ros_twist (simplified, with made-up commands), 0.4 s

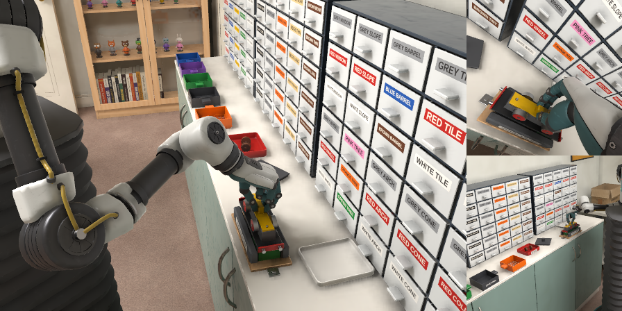R 364 -409 96, 5 -4 -100, 78 -62 7, 6, tips 15 34 124, 23 55 125, 6 56 125, -10 43 56, -22 42 51. Base. Camera -227 -864 646, 65 58 -49, 66 -75 -2

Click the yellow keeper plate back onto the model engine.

twist: {linear: {x: -0.002, y: 0.002, z: 0.008}, angular: {x: 0.00, y: 0.00, z: 0.00}}
gripper: {position: 0.014}
thumb: {thumb_x: -0.017, thumb_y: -0.118, thumb_z: 0.061}
index: {index_x: 0.013, index_y: 0.068, index_z: 0.028}
middle: {middle_x: 0.005, middle_y: 0.066, middle_z: 0.033}
ring: {ring_x: 0.000, ring_y: 0.000, ring_z: 0.000}
little: {little_x: 0.000, little_y: 0.000, little_z: 0.000}
cmd_vel: {linear: {x: 0.000, y: 0.000}, angular: {z: 0.000}}
